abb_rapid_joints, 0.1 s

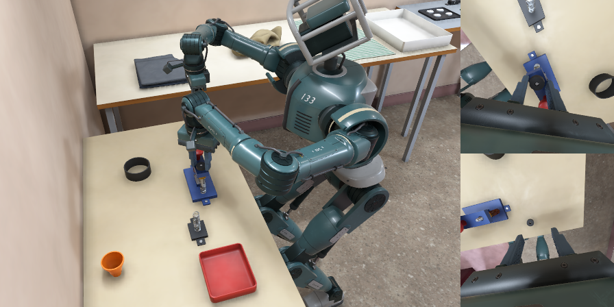R joints 108 45 -84 108 -71 104 -114, 405 -176 988, -1 0 -100, 0 -100 0, 55. L joints 101 25 -87 94 101 -97 -59, 455 71 932, 0 0 -100, 78 -62 0, 35. Torso joints 266. Base. Camera 614 945 1691, -21 -74 -63, -96 28 -1
T_ROB_R: MoveAbsJ [108.4,44.5,-83.7,107.6,-70.9,104.2,-113.8], vmax, fine, tool0;
T_ROB_R: g_MoveTo 55.4;
T_ROB_L: MoveAbsJ [101.3,25.1,-86.9,93.9,100.8,-97.2,-58.6], vmax, fine, tool0;
T_ROB_L: g_MoveTo 34.9;
Set_torso [266.1];
Set_base [0.0,0.0,0.0];

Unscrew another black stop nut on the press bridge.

T_ROB_L: MoveAbsJ [99.4,24.9,-84.5,93.9,99.3,-98.8,-86.2], vmax, fine, tool0;
Set_base [0.1,0.0,0.0];
